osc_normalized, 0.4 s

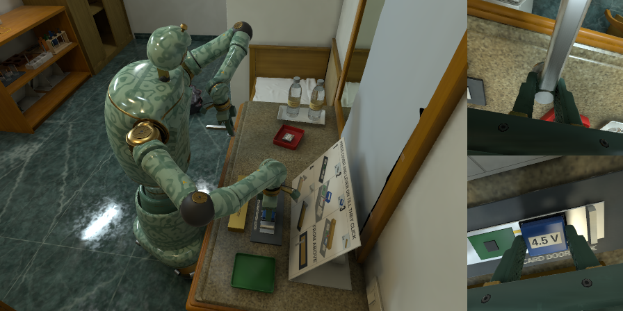R 521 -270 38, 0 -2 -100, -7 -100 2, 51. L 347 85 127, 23 -2 -97, 6 100 0, 22. Base. Camera 484 -907 930, -10 72 -69, 99 10 -3

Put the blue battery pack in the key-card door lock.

[0.001, 0.001, -0.023, 0.000, 0.007, 0.001, 0.25, 0.000, 0.000, 0.000, 0.000, 0.000, 0.000, 1.00, 0.000, 0.000, 0.000]
